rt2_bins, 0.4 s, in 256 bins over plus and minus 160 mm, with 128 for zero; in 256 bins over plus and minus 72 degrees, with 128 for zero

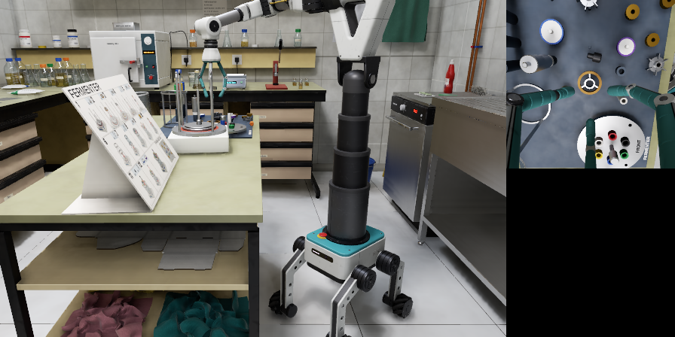R 270 -575 955, -1 0 -100, -34 94 0, 57, tips 0 -34 200, 31 18 200, -30 17 200. Base. Camera 1223 869 1157, -60 -74 -30, -77 64 0

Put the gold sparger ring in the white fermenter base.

0 128 127 95 128 128 128 207 128 136 126 119 123 126 137 123 126 128 128 128
